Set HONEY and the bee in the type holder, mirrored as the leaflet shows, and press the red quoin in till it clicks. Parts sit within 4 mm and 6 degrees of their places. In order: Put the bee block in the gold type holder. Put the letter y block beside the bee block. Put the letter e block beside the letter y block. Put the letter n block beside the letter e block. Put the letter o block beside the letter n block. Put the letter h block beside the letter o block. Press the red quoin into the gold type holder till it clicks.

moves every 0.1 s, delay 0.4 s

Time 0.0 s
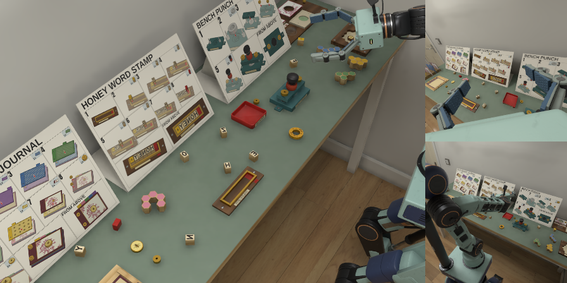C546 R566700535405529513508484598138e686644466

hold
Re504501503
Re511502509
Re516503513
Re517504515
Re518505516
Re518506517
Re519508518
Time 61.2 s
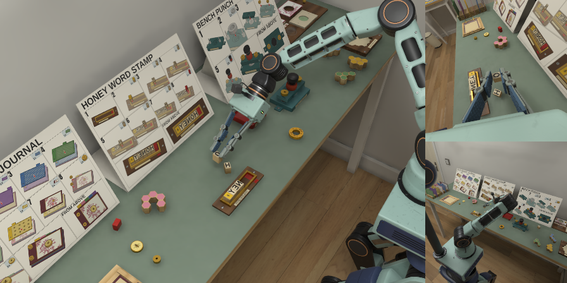C546 R510771497447562442426500567022e623682536

R505518497500498500500
R502512499
R500505500
hold
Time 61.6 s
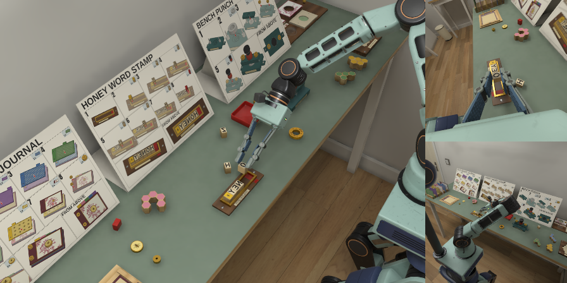C546 R525772489454562437419500559022e631680537

hold
R500501500
R499503500
R498504499
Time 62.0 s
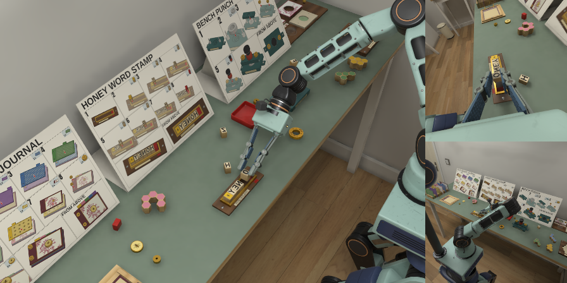C546 R527778488455562436418500558022e630684539

R498505499500501500500
R498505498
R499505498
R499505498
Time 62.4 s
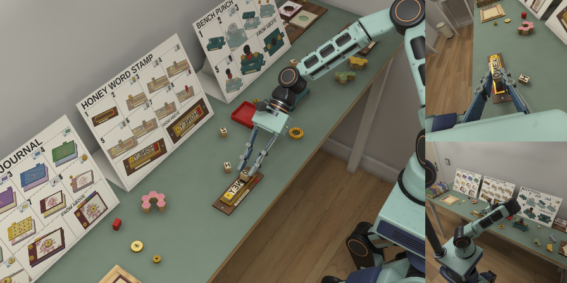C546 R526778488455562436418500558022e630684539

R498505498
R498505497
R498505498
R498505498
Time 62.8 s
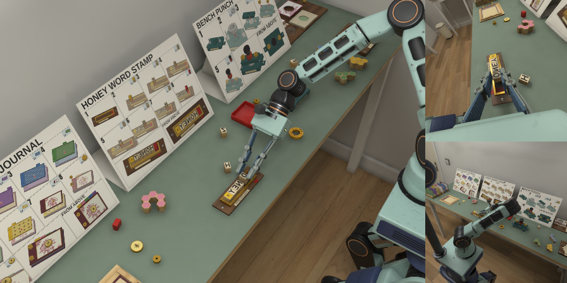C546 R526781487454562436419500558022e629685540

R498505498
R498505498
R500500501
hold
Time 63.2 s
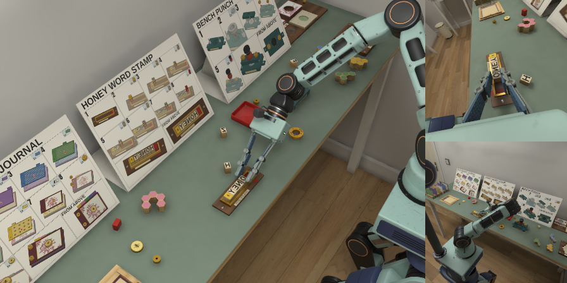C546 R525783486454562436419500558022e628687540

hold
hold
hold
hold
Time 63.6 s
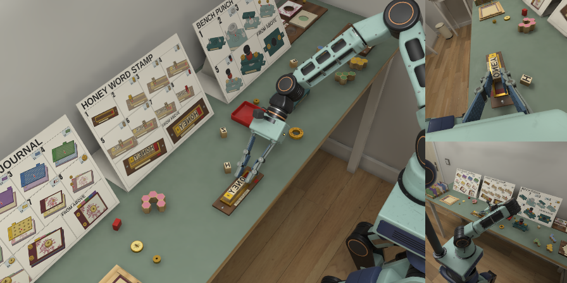C546 R525783486454562436419500558022e627687540

R500500501500500500517
hold
hold
hold
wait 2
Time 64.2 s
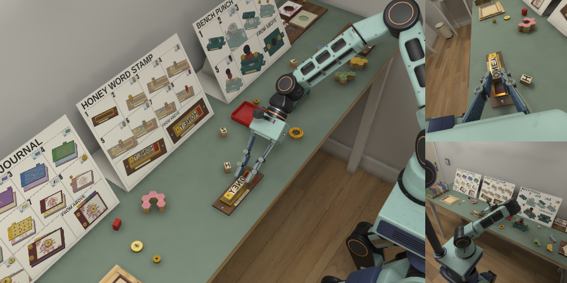C546 R525783486454562436419500558026e627687540

R500498499
R500492499
R500484501500501500500
R501474503500503500500
R502471505500506500500
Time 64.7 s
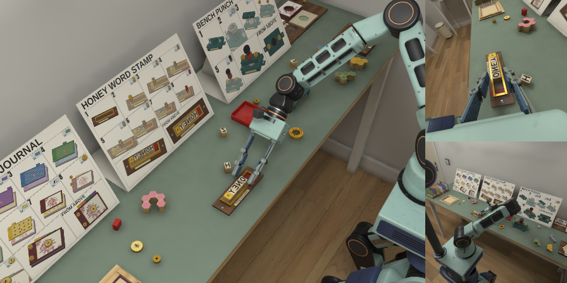C546 R525783486454562436419500558040e627687540

R503481509500511499500
R505492516500518499500
R506497521501524499500
R508499524501528499500
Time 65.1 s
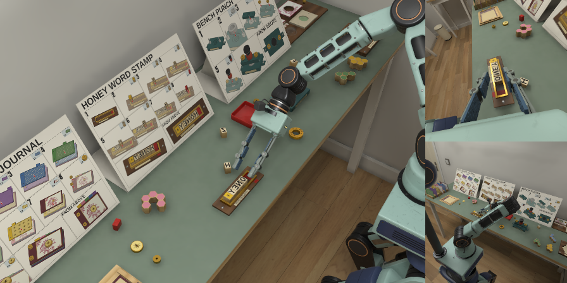C546 R525775487452562438421500561040e630682538

R508501524501527499500
R507501522501524499500
R505500517501519499500
R504500512501514499500
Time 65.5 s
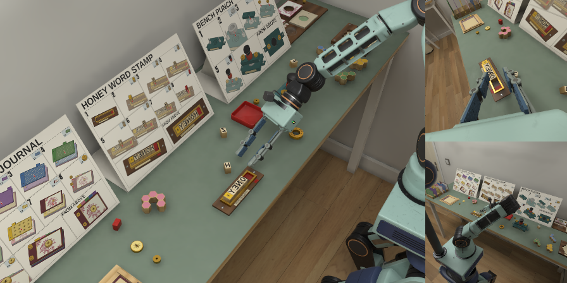C546 R527771494437564455442500582039e640674533

R503501508500509499500
R501500504500505500500
R500500502
hold
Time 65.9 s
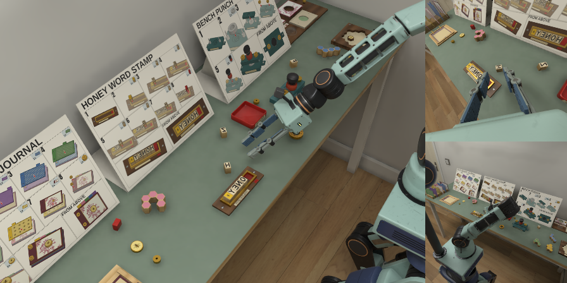C546 R530771503427565479472500596039e649671531

hold
R497503498
R492506496
R486512494500499500500
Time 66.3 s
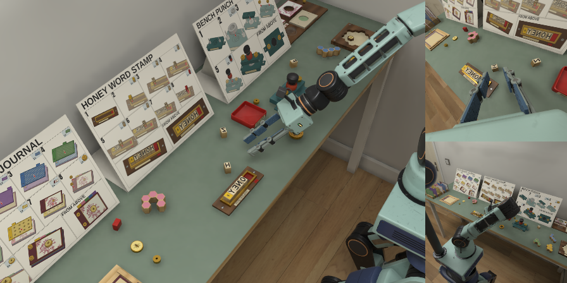C546 R531771504426565484479500598040e650671531

R480517492
R478519492500499500500
R478519494
R482516496
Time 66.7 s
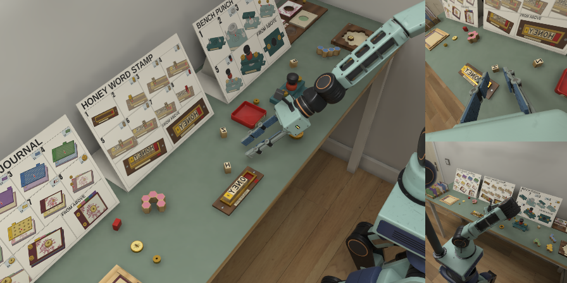C546 R528773503426565484479500598040e648672532

R486513496
R490508498
R495505499e492502500
R498502500
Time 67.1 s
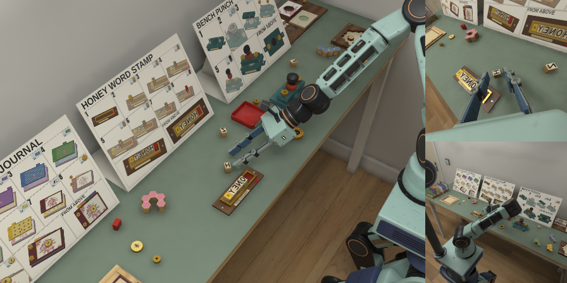C546 R519781500426565483477500597040e637681538

hold
hold
R500500500500500500473
hold
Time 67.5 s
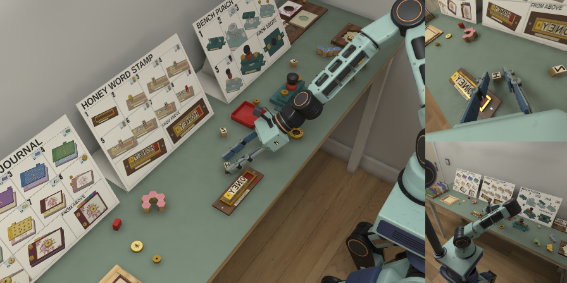C546 R515785499426565483477500597040e631685540

hold
hold
hold
hold
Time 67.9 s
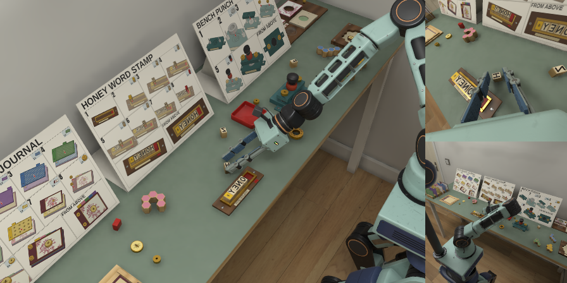C546 R515785499426565483478500597032e631685540

R500499500
R500494500
R500488500
R502479499500498500500
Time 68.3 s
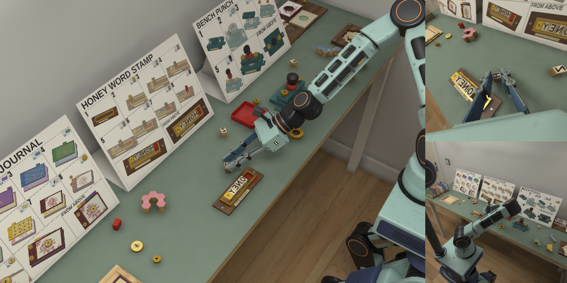C546 R515785499426565483478500597022e631685540

R503472498500495500500
R505475497500492500500
R507483495500488499500
R511492493500482499500
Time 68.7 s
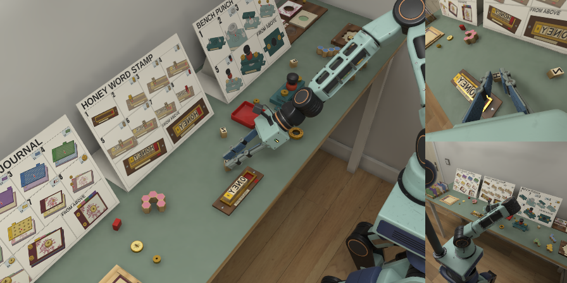C546 R515781499426565483477500597022e631682538

R514498492500478500500
R517500492499475500500
R518500491500473499500
R517501491500475499500
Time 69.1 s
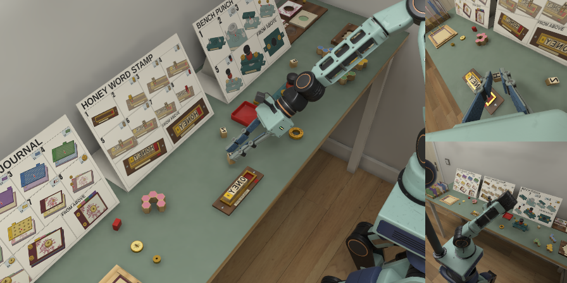C546 R518772497430566472463500593022e634671530

R514502492500479499500
R509507495500486499500
R505512497501492499500
R502513498
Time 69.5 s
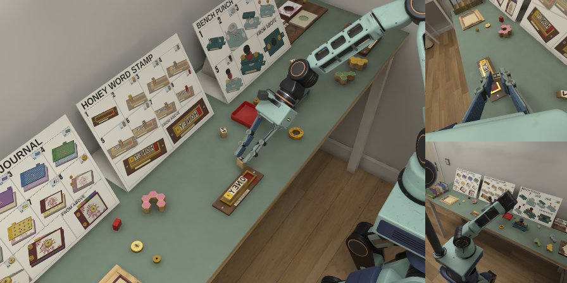C546 R525771494446566448431500572022e634671531

R500509499500499500500
R500505499
hold
hold
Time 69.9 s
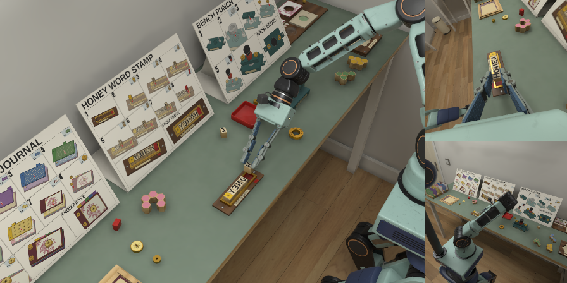C546 R529775492457567439419500558022e630675532

hold
R500501500
R499503499
R499505498499501501500
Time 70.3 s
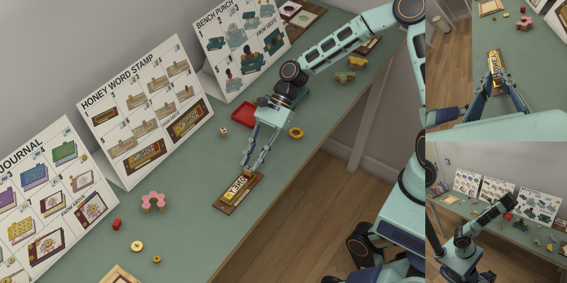C546 R529777491457567439418500558022e629676534

R499506498498501501500
R499505498
R498505499
R498505498
R499505498e499506504
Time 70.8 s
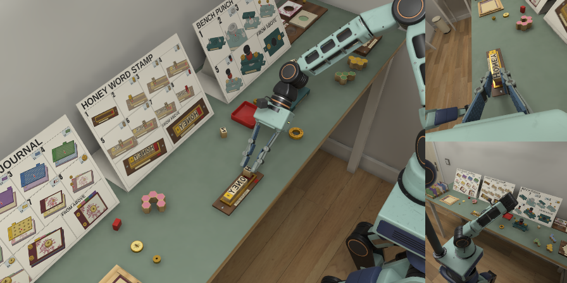C546 R529778491457566439419500558022e629677534

R499505498
R499505499
R499505498
R499505498
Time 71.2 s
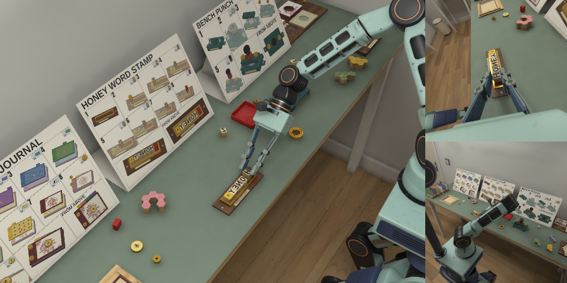C546 R528780490456565438419501558022e628680536

R498505498
R500500500
hold
hold
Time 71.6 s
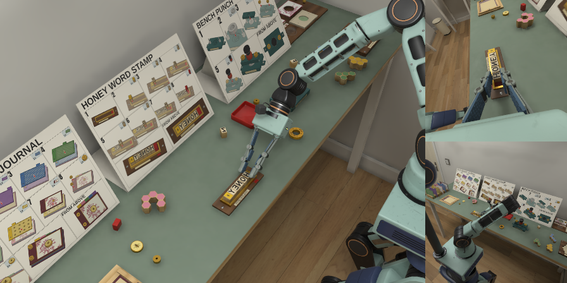C546 R528783489456565438419501558022e627682537

hold
hold
hold
R500500500500500500517
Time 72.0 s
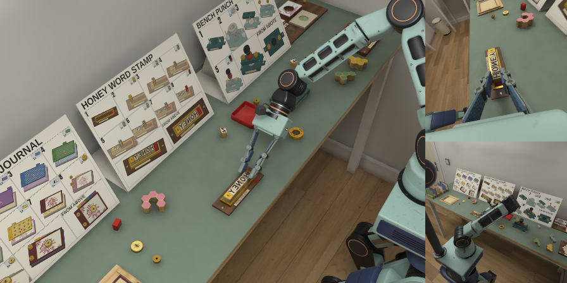C546 R528783489456565438419501558022e627682537

hold
hold
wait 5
R500499500
R500494500
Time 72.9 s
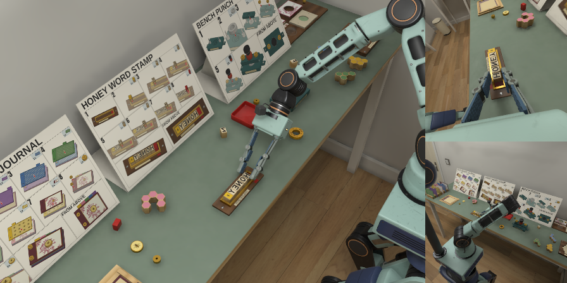C546 R528783489456565438419501558036e627682537

R499487500
R496477497500502500500
R490471494500505500500
R482479488499509500500
R472489482499513501500
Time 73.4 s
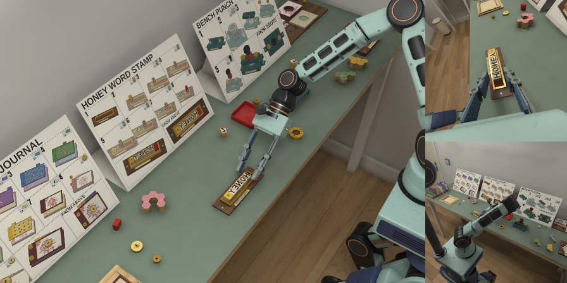C546 R528782489456565438419501558040e627681537

R460497475500519501500
R451498469500524501500
R447499465500526502500
R445500464500528502500
